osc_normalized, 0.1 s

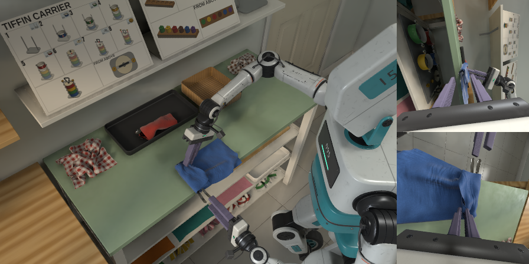R 591 -173 814, 31 29 -91, 65 63 42, 10. L 487 -2 787, 64 -76 0, 0 0 100, 47. Base. Camera 511 685 1942, 3 -67 -74, -100 -5 0

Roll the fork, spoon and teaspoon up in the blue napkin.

[0.000, 0.000, 0.000, 0.000, 0.000, 0.000, 0.91, 0.034, -0.036, 0.000, 0.000, 0.000, 0.000, 0.26, 0.000, 0.000, 0.000]
